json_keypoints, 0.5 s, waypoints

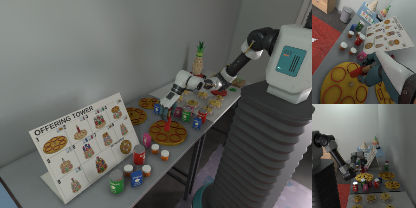R 414 -325 133, 0 -1 -100, 99 13 0, 24, tips 15 25 124, 25 64 126, 6 64 125, -10 42 56, -22 42 51. Base. Camera 967 359 721, -49 -71 -50, -84 54 6
{"arm": {"points": [413.8, -324.1, 252.7, 391.9, -328.3, 132.7, 435.7, -322.5, 132.6], "thumb": [15.2, 24.8, 124.1], "index": [24.6, 64.4, 125.7], "middle": [5.7, 63.5, 125.0], "ring": [-10.1, 42.1, 56.2], "little": [-21.7, 41.6, 51.1]}, "base": [0.0, 0.0, 0.000]}

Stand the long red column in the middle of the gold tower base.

{"arm": {"points": [380.4, -351.9, 247.1, 365.1, -354.0, 127.2, 394.2, -350.6, 127.0], "thumb": [17.9, 44.6, 118.8], "index": [22.1, 52.2, 121.6], "middle": [5.9, 56.5, 122.1], "ring": [-10.1, 42.5, 55.7], "little": [-20.9, 40.6, 51.5]}, "base": [-0.1, -0.1, 0.000]}
